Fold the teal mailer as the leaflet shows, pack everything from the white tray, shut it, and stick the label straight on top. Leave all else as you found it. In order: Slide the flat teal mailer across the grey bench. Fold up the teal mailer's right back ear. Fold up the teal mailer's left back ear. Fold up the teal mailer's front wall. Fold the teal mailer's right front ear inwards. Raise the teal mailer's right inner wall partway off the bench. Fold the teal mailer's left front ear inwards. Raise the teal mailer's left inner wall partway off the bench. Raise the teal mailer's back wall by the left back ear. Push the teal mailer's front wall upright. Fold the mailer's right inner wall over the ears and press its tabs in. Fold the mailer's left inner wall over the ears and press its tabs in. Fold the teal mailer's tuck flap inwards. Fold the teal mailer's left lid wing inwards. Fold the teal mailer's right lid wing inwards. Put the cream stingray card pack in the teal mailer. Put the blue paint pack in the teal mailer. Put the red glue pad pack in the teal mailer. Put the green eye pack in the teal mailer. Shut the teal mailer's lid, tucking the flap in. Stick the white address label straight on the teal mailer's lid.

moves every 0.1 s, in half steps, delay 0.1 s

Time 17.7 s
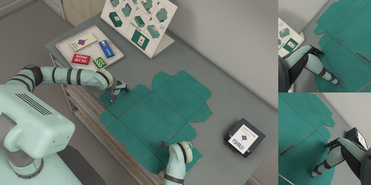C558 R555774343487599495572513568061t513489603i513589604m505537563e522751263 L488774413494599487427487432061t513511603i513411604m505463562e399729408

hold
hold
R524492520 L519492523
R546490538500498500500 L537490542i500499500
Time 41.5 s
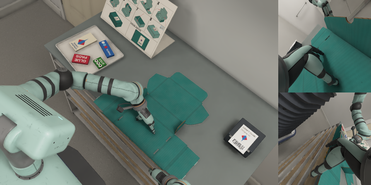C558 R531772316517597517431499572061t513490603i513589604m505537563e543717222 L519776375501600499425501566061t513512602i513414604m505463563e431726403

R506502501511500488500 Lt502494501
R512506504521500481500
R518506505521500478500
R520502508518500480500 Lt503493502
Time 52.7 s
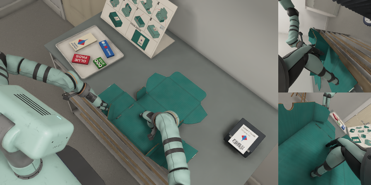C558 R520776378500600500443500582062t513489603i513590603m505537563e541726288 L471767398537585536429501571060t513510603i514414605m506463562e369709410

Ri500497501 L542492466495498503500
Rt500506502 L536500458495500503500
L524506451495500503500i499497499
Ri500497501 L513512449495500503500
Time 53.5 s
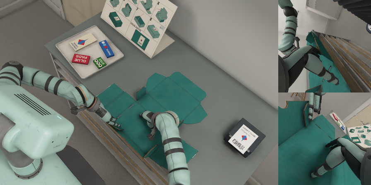C558 R520776378500600500443500582062t513488602i513589604m505537563e540727288 L479771380532589532429501570061t513510603i512411604m506463562e382724408

hold
Li502497499
hold
Ri500496501
Ri500495501 Li502497499
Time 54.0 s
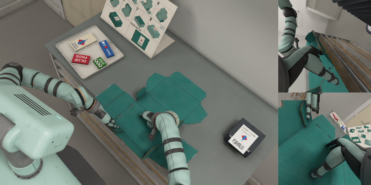C558 R520776378500600500443500582062t513488602i513590603m505537563e541726288 L479771379532589531429501570061t513510603i512412604m506463562e382725407

Ri500494501 L503496505i503497499
Ri500493502 L511486526502502499500
Ri500491502 L516474547503502498500i502497499
Ri500489503 L504474558504500495500
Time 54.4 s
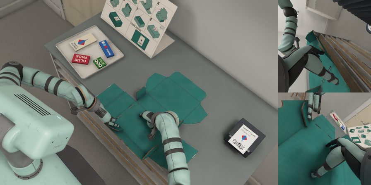C558 R520776378500600500443500582062t513488602i513590603m505537563e540726288 L480770382532589532429501571061t513510603i514411604m506463562e382723409

Ri500488503 L488480560504500495500i499499499
Ri501486504 L468488552507500495500i498500500
Ri501485504 L453498545507498493500
L448516541511492488500
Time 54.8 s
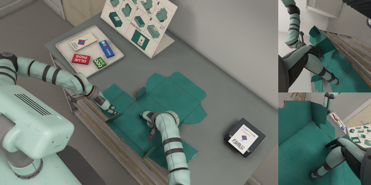C558 R520776378499600500443499582062t513488602i513588604m505537563e540727288 L477766395536587534429501571060t513510603i514412604m506463562e377713412

Ri501486503 L442530533516486484500e427516458
L427526517516482481500e406526436
L416520505518480480500
L422526501517484483500
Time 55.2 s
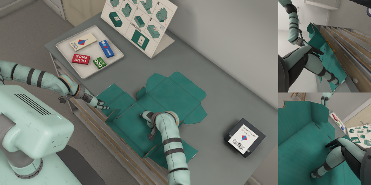C558 R519776378499600501443499582061t513488602i513587604m505537563e541727288 L464771402542578546423503564061t513510603i513411604m506463562e360713403

L442540504512488486500
L485552520507492493500
L521552529
L523528518
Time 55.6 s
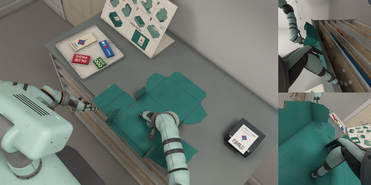C558 R519776378499600501443499582061t512488602i512587604m505537563e540727288 L452779405545569557418506557061t513510603i513411604m506463562e348720389

L509506506
hold
L500496497
hold
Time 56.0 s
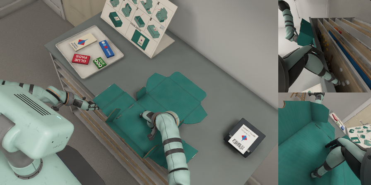C558 R519776378499600501443499582061t513488602i513587604m505537563e540727288 L455783408544569557418506557061t513510603i513411604m506463562e351723390

hold
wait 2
L501478502
L502458503499502498500
L504450499
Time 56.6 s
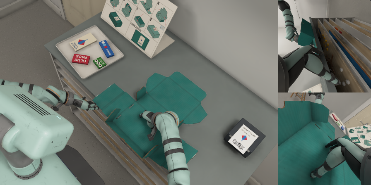C558 R519776378499600501443499582061t513488602i513587604m505537563e540727288 L455781408544569557418506557061t513510603i513411604m506463562e351722391

L509446496499504498500
L515442490498504497500
L520442483498504497500
L527444476498502497500
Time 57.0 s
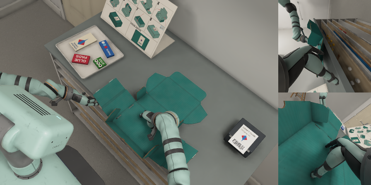C558 R519776378499600501443499582061t513488602i513587604m505537563e540727288 L456770407547569555419508559061t513510603i514411604m506463562e350715395

L529452472499502496500
Ri502487503 L519470482
Li498499499
hold
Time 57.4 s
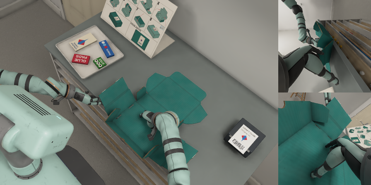C558 R519776378499600501443499582061t513488602i513587604m505537563e540727288 L461761402549568554421510560060t513510603i513412604m506463562e352714396

L500498497i499498499
hold
Li500494498
Ri501487502
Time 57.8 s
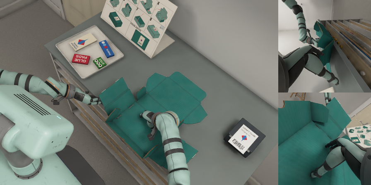C558 R520776378499600501443499582061t513488602i513586605m505537563e540727288 L461760402549568554421510560059t513510603i512415605m506463562e352714396

L497506502t500496501i500504500
L482530513500498503500t500491501i501511501
L469544515501496504500t500488501i501511501
L460540499t500487500i500511500
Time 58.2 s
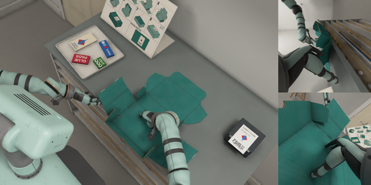C558 R520776378499600501443499582061t513488602i513587604m505537563e540727288 L459764404548569554420509560053t513506604i512419605m506463562e351714396

L466518487496500505500t500489500i500512500
L494478485484504511500t500488500i500512500
Ri501487503 L527450493474508516500t500488500i500510500
L556450507477508519500t500491500i500505500e572430579
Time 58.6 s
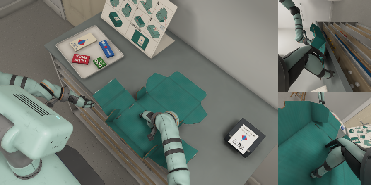C558 R519776378499600501443499582061t512488602i513587604m505537563e540727288 L454767402546574550420509559031t513491605i513433605m506463562e349709396

L578458517479506519500t500500499i500503500e590462569
L591466522482508520500t501488497i502516496m500500499e598488560
L596472526483508521500t502473491i504530489m500500497e606504550
L600474525482508520500t504464485i506534483
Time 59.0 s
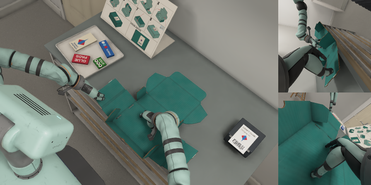C558 R520776378499600501443499582061t513488602i513586604m505537563e540727288 L469759405536586535422507562018t513483604i513442605m506463562e367699411

L600474525484508519500t499508503i498486504m500500502
L599474523484506519500t499516505i497479507
L599476523485506520500m500500502
L598484524485506520500
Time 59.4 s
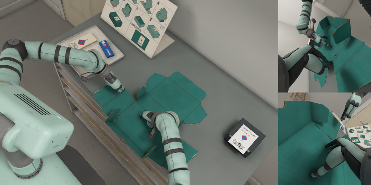C558 R520776378499600501443499582061t513488602i513586604m505537563e540727288 L490754411523595521425504566007t513475603i514447604m506463562e393702418

L599496526484506519500t500502500
L596516526484506519500
L579524518487506516500
L539516507494502509500
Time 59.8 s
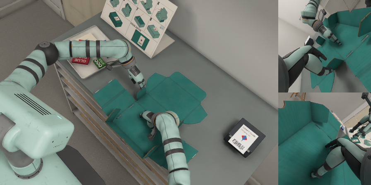C558 R520776378499600501443499582061t513488602i513586604m505537563e540727287 L512754416509599507429501571018t513482605i513440606m506463562e423704416

L508504501
Ri500487502
hold
hold
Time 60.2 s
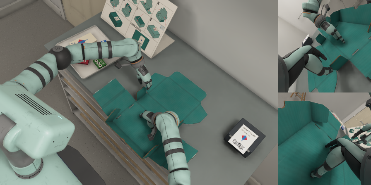C558 R520776378499600501443499582060t513489602i513587604m505537563e540727287 L517756417505600505430500571018t513482604i513440606m506463562e431704412

hold
L500502500
hold
hold
hold
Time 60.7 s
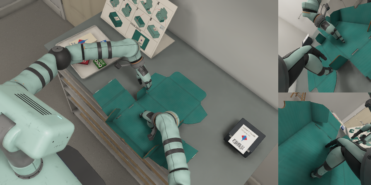C558 R520776378499600501443499582060t513489602i513587604m505537563e540727287 L516757417505600505430500571018t513482604i513440606m506463562e431705412

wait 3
R494518499500502500500 L499516498t500496500i500505500
R490520502 L499532498t500494500i500507500
R491520501t501506501 L500536500i500507500
L500534503t500495500i500507500
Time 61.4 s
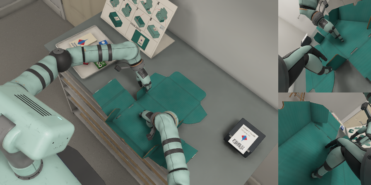C558 R518776378499600502444498583059t511488602i512584605m505537563e540727288 L516762416505600505430500571011t513478604i513445606m506463562e431707412

L498522501t500496500i501507500
L500506500t500496500i501507499
Rt503507501 L502498499t500496500i501507499
Ri502490502 Lt500496500i501506499
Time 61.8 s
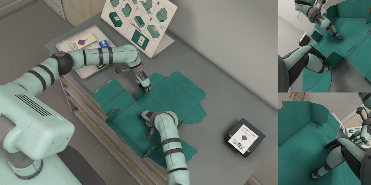C558 R518776378499600502444498582060t511488602i512584605m505537563e540727288 L516766416505600505430500571002t513473604i514453605m506463562e432710410

Rt503507502 Lt500495500
Lt500498500i500502500
Lt501488496i501510496
Rt503507502 L500498500t503474487i505524486m500500497
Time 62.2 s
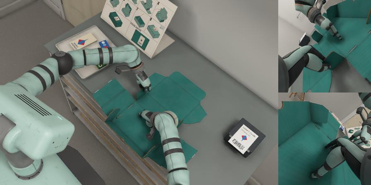C558 R518776379498600502443497582059t512488602i512583605m505537563e540727288 L517765416505600505430500571000t513470605i514457605m506463562e432709410

Rt504506501i503491502 Lt506463476i509533473
L500498500500502500500t506463475
Lt505462475i508534473m500500497
L497496500502500499500
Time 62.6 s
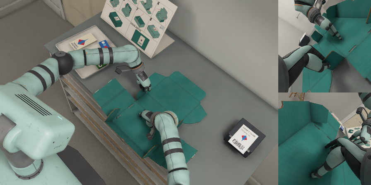C558 R518776379499600502444497582059t512488602i513583605m505537563e540727288 L517766416505600505430500572000t513468604i514459604m506463559e432709410

Rt503506502 L490490492510500490500t505463476m500500497
R497522495 L481484484519500482500
L472484478521500478500i509535472m500500497
Rt503506501 L470488475521500478500e432496521
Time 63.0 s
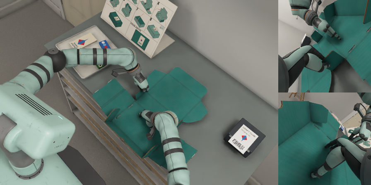C558 R518776379498600502444497582059t513488602i514583605m505537563e540727288 L514764414514598515430499571000t513467603i514458605m506463556e425710413

L472492471521500478500e440496515
L472494471520502479500t506464477m500499498
L472498471515502482500
L472504471511502488500
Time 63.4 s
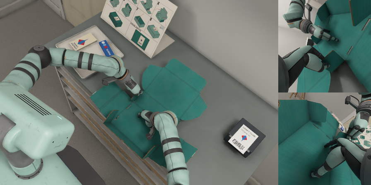C558 R518776379498600502443498582059t513489602i516584605m505537563e540727288 L509761409531590530430500571000t512467603i514458605m506462553e411709417

L473510472510502490500
Ri498490502 L474516474510500490500
L474524474510500490500
Ri497490502 L474530477510500490500
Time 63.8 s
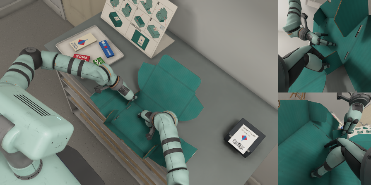C558 R518776378498600502443498582059t513489602i516584605m505537563e540727288 L504761404540583538430500571000t512466603i514458605m506462553e402711416

L476534480510500490500
Ri497490501 L480536482510500493500
Ri497490501 L488532489506500498500
Ri497490501 L496526498
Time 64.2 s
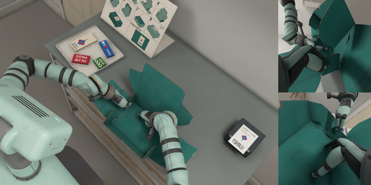C558 R517776378499600502443498582058t512489602i514584605m505537563e540727288 L499765399547576545430500571000t512466603i514457605m506462553e394719413

L501520504
Rt505504501
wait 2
Rt505504501
hold
Rt506504501
R504520499
R506498498
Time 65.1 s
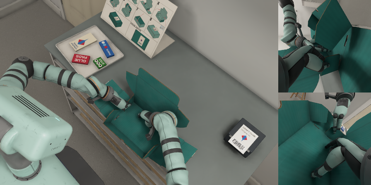C558 R517776378499600502442498582058t512489602i513583605m505537563e540727288 L498766398547575546430500572000t512466603i514457605m506462553e393721412

R506464498 L505516507498500504500
R496430483505502497500t502501500
R481412459510500493500t497498501i501509499e532478455 L500512503
R465414444513498491500i501513498
